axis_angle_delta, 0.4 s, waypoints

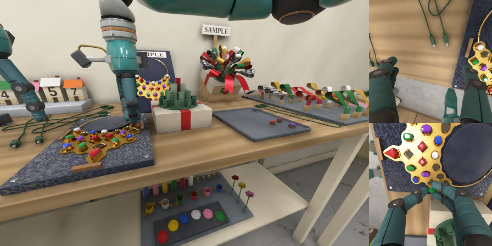R 503 11 910, -1 0 -100, 99 16 -1, 6, tips 0 -13 145, 12 10 147, -12 11 147. L 494 245 950, 0 25 -97, 2 -97 -25, 126, tips 0 75 146, 12 -74 147, -12 -74 147. Base. Head -16 23. Camera 193 -25 1010, 89 -26 -38, -28 -96 0

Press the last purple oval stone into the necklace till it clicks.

right position: 0.0 0.2 -1.0; rotation: 0.82 -0.57 -0.01 0.3; gripper: 0.0; thumb: 0.0 0.1 0.0; index: 0.0 -0.2 -0.1; middle: 0.0 -0.2 0.0
left position: 0.0 0.0 0.0; rotation: 0.97 -0.24 -0.08 0.3; thumb: 0.0 0.1 0.0
base: 0.0 0.0 0.0
head: 0.3 0.0
